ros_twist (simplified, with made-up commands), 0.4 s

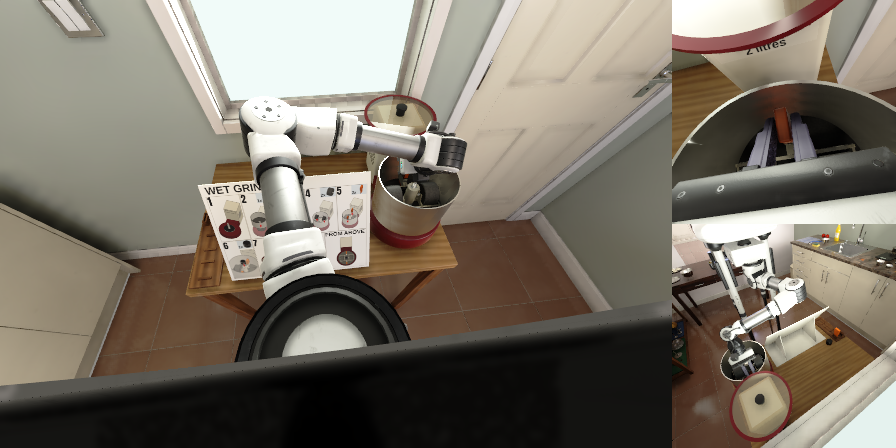R 726 -283 932, 64 0 -77, 0 -100 0, 19. Base. Head -6 58. Camera 238 -8 1432, 52 -6 -85, -11 -99 0

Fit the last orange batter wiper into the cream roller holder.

twist: {linear: {x: 0.000, y: 0.000, z: 0.032}, angular: {x: 0.00, y: 0.00, z: 0.00}}
gripper: {position: 0.025}
cmd_vel: {linear: {x: 0.000, y: 0.000}, angular: {z: 0.000}}
head: {pan: 0.00, tilt: 0.00}
